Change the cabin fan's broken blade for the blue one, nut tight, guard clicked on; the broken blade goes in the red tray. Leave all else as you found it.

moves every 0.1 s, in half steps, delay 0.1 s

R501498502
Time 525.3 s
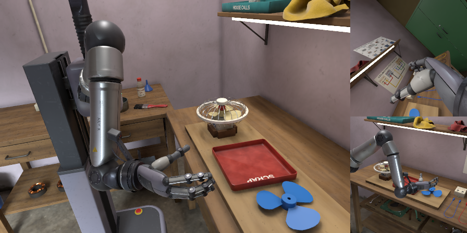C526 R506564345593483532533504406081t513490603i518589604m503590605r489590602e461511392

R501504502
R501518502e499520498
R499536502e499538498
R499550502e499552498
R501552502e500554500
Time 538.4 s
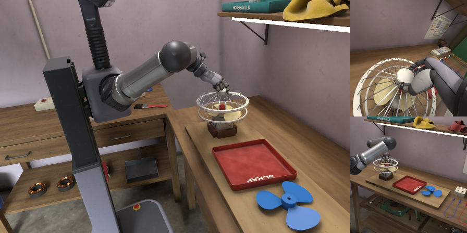C526 R544584497534588534570500429023t512519604i512572604m505538553r491536547e500530427

R503468620500480500500e518484586
R504488630500480500500
R504496632502480499500
R502498632502480499500
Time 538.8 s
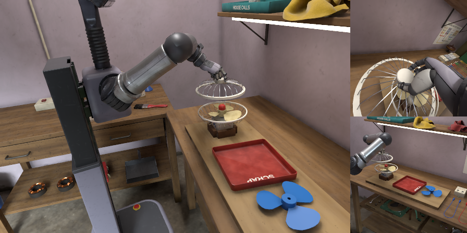C526 R546579518530588537578500437023t512519604i512572604m505538553r491536547e502527441

R502498632501480498500
R503500634501480498500
R502506632501478498500
R503528622502476499500
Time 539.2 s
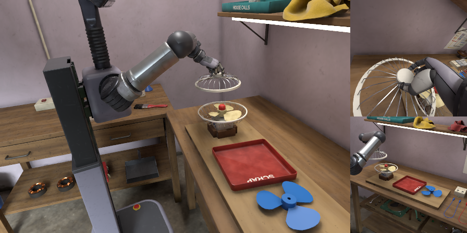C526 R546579541526588541585500447023t512519604i512572604m505538553r491536547e504528459

R503554607502476499500
R505586576502476499500
R502610543501478498500
R502626516501478498500
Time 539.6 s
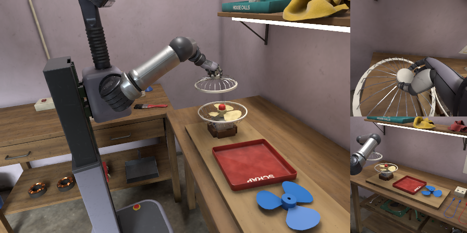C526 R547589558519587544591500459023t512519604i512572604m505538553r491536547e504534474

R501630504502480499500
R499628498500480500500e523566502
R499622498500482500500
R498602499500486500500
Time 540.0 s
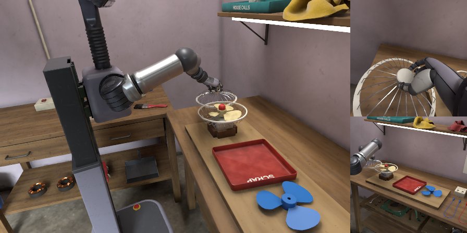C526 R547612559514587547596500471023t512519604i512572604m505538553r491536547e508544476

R498580499
R498556499
R496538499
R498520499
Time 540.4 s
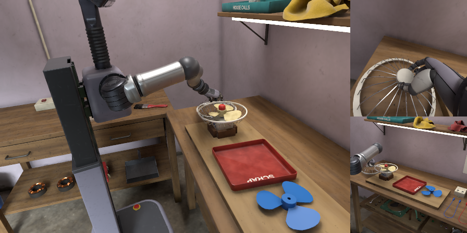C526 R547626559512587548597501476023t512519604i512572604m505538553r491536547e510553477

R498510501
hold
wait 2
Rt503523493i503471495
R498500501500498500500t499500500i500499500
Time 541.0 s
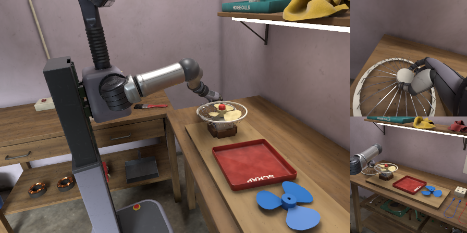C526 R547628559512587548597500475023t513519604i512572604m505538553r491536547e510555478

Rt500499500i500502500
R498498501t500499500i500504500
Rt500498499i500504500
Rt500490499i500507500m500499502r500499502
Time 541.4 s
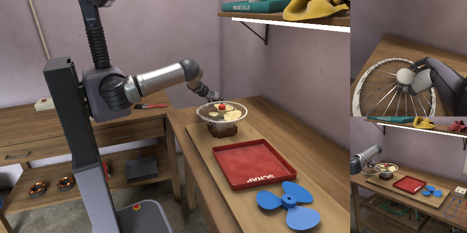C526 R547628559511587548597500476028t513516604i512575604m505538553r491536547e510555478

Rt500486500m500499506r500499504
R500494500500502500500t500490501i500502501m500498506r500498505
R500476500498508501500i500496501m500499506r500499505
R498454501495514504500t500500501i500493500m500500504r500499504
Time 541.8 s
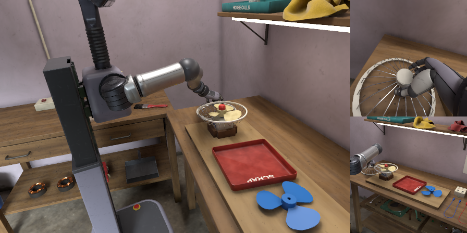C526 R547627559511587548597501476041t513504604i512580605m505536558r491534552e510555478

R496424501492524509500t500501500i500494500m500501503r500500503
R494404502491532511500
R496388499489538513500
R495384491487540514500m500500501
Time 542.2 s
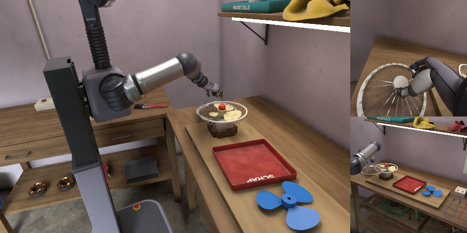C526 R547615559514590542592503461038t513505605i512573605m505537562r491534555e508549480

R495392474485542515500
R494408456485542515500
R494432441487542514500
R495454431487542514500
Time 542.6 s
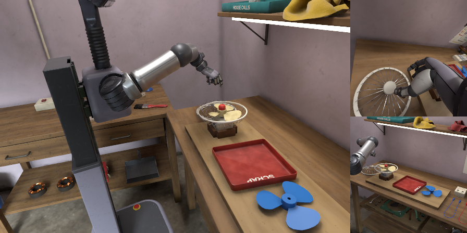C526 R547597554515594531579507439037t513505604i512573605m505537562r491534555e504541482

R496474414487542514500
R497486401487542514500
R495494389487542514500
R495498381486542516500
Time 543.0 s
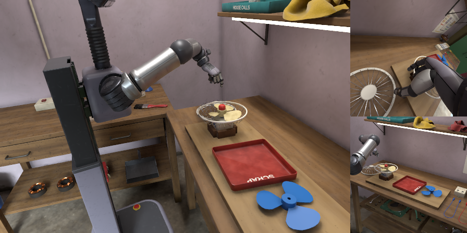C526 R546593538514597520561508421037t513505604i512573605m505537562r491534555e504537478

R495498379486542516500
R495498379485542515500e506482440
R495498381485542515500e495468445
R496498383485542515500e489462453
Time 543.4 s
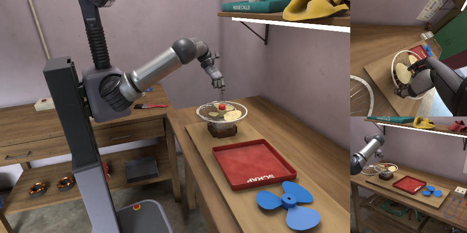C526 R546593517509599510538506408037t513505604i512573605m505537562r491534555e507535467

R497498393487542514500e486464465
R497504407487542514500e486472479
R498520428491542511500e494490487
R497536447495540505500
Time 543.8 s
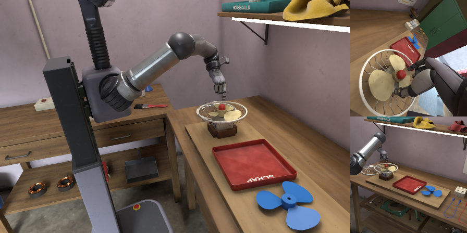C526 R545593498502600501514501401037t513505604i512573605m505537562r491534555e504529460

R498540470499534502500
R498536486498532501500
R497522497500558500500
R498512501500590500500
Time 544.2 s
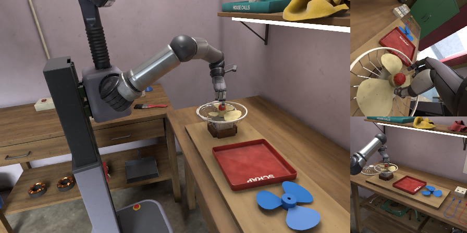C526 R545600493500600500492500400037t513505604i512573605m505537562r491534555e506531459

R499506502500616500500
R499504502498626501500
R498504501498628501500
R498502501500628500500
